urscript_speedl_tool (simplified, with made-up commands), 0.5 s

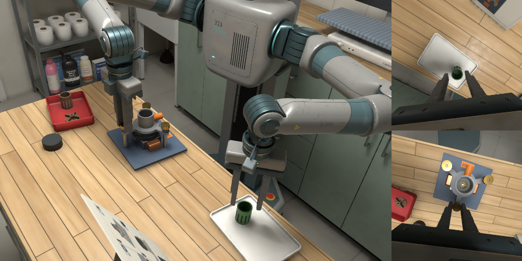R -170 678 880, 0 100 0, 68 0 -74, 25. L 162 701 623, 0 100 1, -98 0 20, 52. Camera 777, 3 62 79, 100 -5 0

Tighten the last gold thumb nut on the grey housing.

right: speedl(in_tool([0.000, 0.000, 0.000, -0.01, -0.01, 2.24]), a=5)
right: rq_move(254)
left: speedl(in_tool([0.000, 0.000, 0.000, 0.00, 0.00, 0.00]), a=5)
left: rq_move(152)
